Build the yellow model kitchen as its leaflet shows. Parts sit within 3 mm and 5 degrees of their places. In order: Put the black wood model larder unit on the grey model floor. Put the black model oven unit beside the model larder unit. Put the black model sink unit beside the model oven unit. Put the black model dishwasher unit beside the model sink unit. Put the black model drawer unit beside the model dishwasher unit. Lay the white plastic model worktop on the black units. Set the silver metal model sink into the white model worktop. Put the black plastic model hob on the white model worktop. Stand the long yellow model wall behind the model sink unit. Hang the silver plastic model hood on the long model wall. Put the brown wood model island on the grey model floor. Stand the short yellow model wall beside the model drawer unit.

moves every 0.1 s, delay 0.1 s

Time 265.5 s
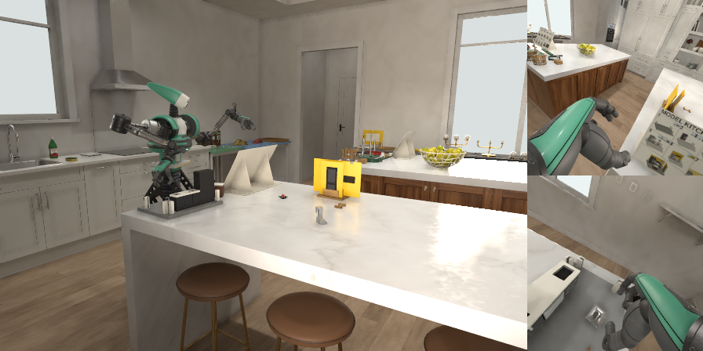C512 R373610704515598490449499414034t515513609i516581610m506543574r490541564l478540558e301532752 L470551925521566428404500473064t515493624i524414625m506414625r490460566l478460559e379575985

R500499498500480499500r500500502
R500499498500481499500
R500499499500480499500r500499501l500499501
R501500499500480500500
R501500498500480500500
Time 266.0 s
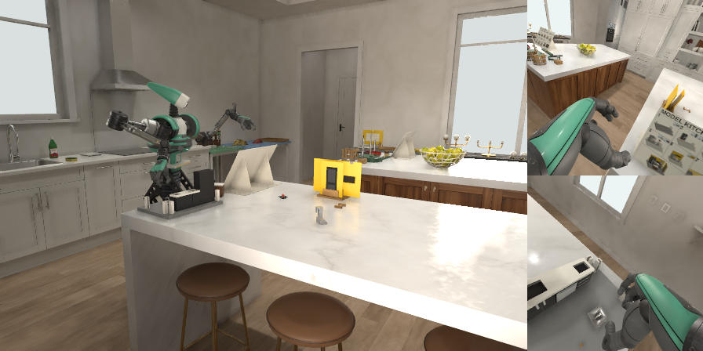C512 R373610704518598496479500402034t515513609i516581610m506543574r490540566l479539560e295529758 L470551925521566428404500473064t515493624i524414625m506414625r490460566l478460559e379575985

R501500498500481499500
R500499498500481499500
R500499498500480499500
R500499498500480500500
R501500498500480500500
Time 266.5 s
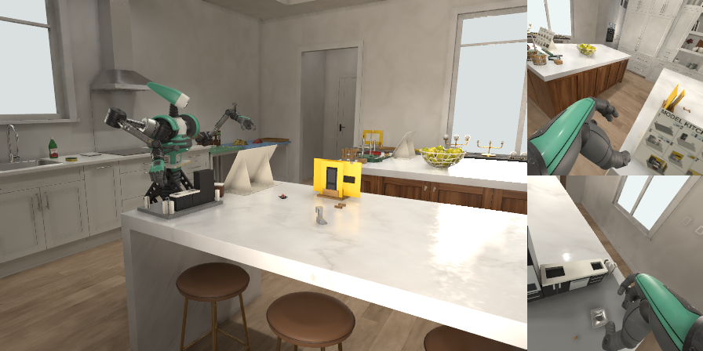C512 R374610703519598503514500401034t515513609i516581610m506543574r490540566l478539560e293525762 L470551925521566428404500473064t515493624i524414625m506414625r490460566l478460559e379575985

R501500498500481499500e501493503
R501500498500481499500
R501499498500482499500
R501498498499488500500
R500499499
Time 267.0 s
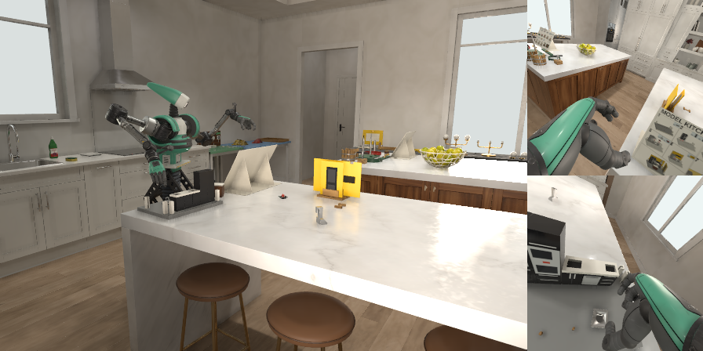C512 R374610702517598509545500411034t515513609i516581610m506543574r490540566l478539560e295520762 L470551925521566428404500473064t515493624i524414625m506414625r490460566l478460559e379575985

R500500500500499500500
hold
R500500500
R500500501500499500500
R501500500500492500500
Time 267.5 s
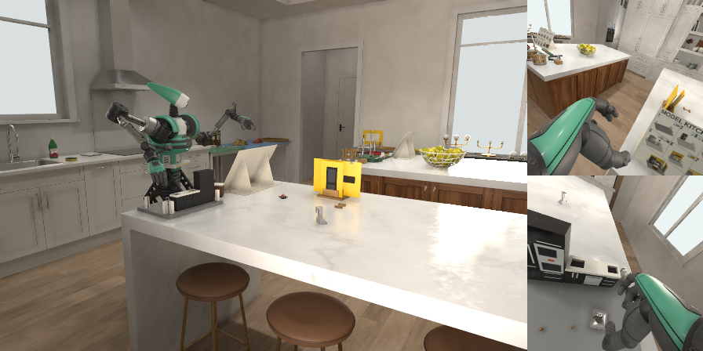C512 R374610702517598509547500412034t515513609i516581610m506543574r490540566l478539560e295520762 L470551925521566428404500473064t515493624i524414625m506414625r490460566l478460559e379575985

R500500498500485500500
R501499496500482500500
R501500497500481500500
R501500499500480500500
R501501499500479500500
